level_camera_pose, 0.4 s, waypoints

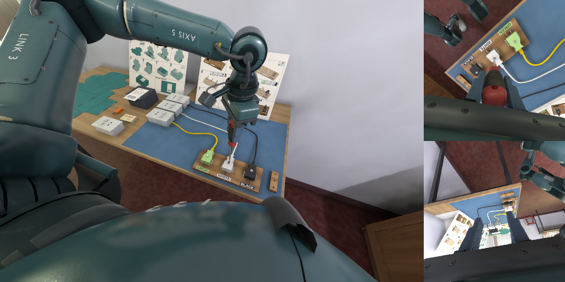R 497 237 176, -61 75 26, -39 1 -92, 44. L 62 290 285, -1 100 -1, -26 1 97, 33. Base. Head 23 49. Camera 482, 0 75 66, 100 0 0
R624559294439575526461501408044 L516573321499600499474501597033 B500500500 E500500

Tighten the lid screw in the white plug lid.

L515573321501600498408501538000
